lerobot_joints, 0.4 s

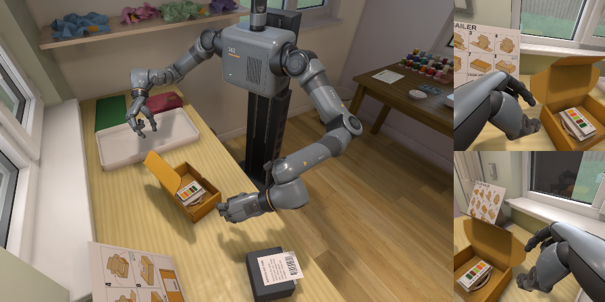R joints 17 48 -16 125 53 -62 51, 567 -136 225, 2 58 -82, 99 7 7, 25, tips 17 20 124, 26 79 125, 6 44 75, -13 40 67. L joints 18 58 -11 93 103 -56 4, 602 280 159, -10 -70 -70, -97 22 -8, 12, tips 17 -27 123, 25 -66 125, 6 -44 75, -13 -40 67. Torso joints 672. Base. Camera 914 560 783, -55 -47 -69, -64 77 -2
{"right_j1.pos": 16.6, "right_j2.pos": 47.8, "right_j3.pos": -15.7, "right_j4.pos": 124.7, "right_j5.pos": 53.4, "right_j6.pos": -62.3, "right_j7.pos": 51.3, "right_grip.pos": 26, "right_thumb_x.pos": 16.7, "right_thumb_y.pos": 20.0, "right_thumb_z.pos": 123.8, "right_index_x.pos": 26.4, "right_index_y.pos": 78.6, "right_index_z.pos": 125.3, "right_middle_x.pos": 5.6, "right_middle_y.pos": 44.1, "right_middle_z.pos": 75.1, "right_ring_x.pos": -13.1, "right_ring_y.pos": 40.3, "right_ring_z.pos": 67.0, "left_j1.pos": 17.7, "left_j2.pos": 58.1, "left_j3.pos": -10.5, "left_j4.pos": 92.6, "left_j5.pos": 103.2, "left_j6.pos": -56.1, "left_j7.pos": 4.1, "left_grip.pos": 12, "left_thumb_x.pos": 16.7, "left_thumb_y.pos": -26.7, "left_thumb_z.pos": 123.4, "left_index_x.pos": 25.3, "left_index_y.pos": -66.3, "left_index_z.pos": 124.9, "left_middle_x.pos": 5.6, "left_middle_y.pos": -43.6, "left_middle_z.pos": 75.1, "left_ring_x.pos": -13.1, "left_ring_y.pos": -40.4, "left_ring_z.pos": 66.6, "t1.pos": 672.1, "forward.pos": 0.0, "left.pos": 0.0, "turn_left.pos": 0.0}

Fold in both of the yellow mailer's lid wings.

{"right_j1.pos": 11.6, "right_j2.pos": 38.9, "right_j3.pos": -17.4, "right_j4.pos": 120.2, "right_j5.pos": 38.9, "right_j6.pos": -54.7, "right_j7.pos": 62.5, "right_grip.pos": 13, "right_thumb_x.pos": 16.7, "right_thumb_y.pos": 29.1, "right_thumb_z.pos": 122.8, "right_index_x.pos": 24.7, "right_index_y.pos": 63.5, "right_index_z.pos": 123.4, "right_middle_x.pos": 5.6, "right_middle_y.pos": 44.1, "right_middle_z.pos": 72.0, "right_ring_x.pos": -13.1, "right_ring_y.pos": 40.3, "right_ring_z.pos": 64.0, "left_j1.pos": 25.3, "left_j2.pos": 51.6, "left_j3.pos": -17.2, "left_j4.pos": 84.5, "left_j5.pos": 93.3, "left_j6.pos": -44.7, "left_j7.pos": 21.3, "left_grip.pos": 12, "left_thumb_x.pos": 16.8, "left_thumb_y.pos": -26.8, "left_thumb_z.pos": 123.9, "left_index_x.pos": 25.4, "left_index_y.pos": -66.2, "left_index_z.pos": 124.9, "left_middle_x.pos": 5.6, "left_middle_y.pos": -43.6, "left_middle_z.pos": 75.4, "left_ring_x.pos": -13.3, "left_ring_y.pos": -40.4, "left_ring_z.pos": 66.7, "t1.pos": 672.1, "forward.pos": 0.0, "left.pos": 0.0, "turn_left.pos": 0.0}
